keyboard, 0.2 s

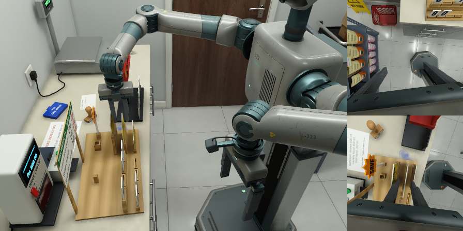R -210 785 912, 3 100 0, 99 -3 14, 38. L 171 653 456, 0 100 0, -27 0 96, 128. Base. Camera 937, 1 64 77, 100 -1 0

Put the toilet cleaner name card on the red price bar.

R> d1 f4
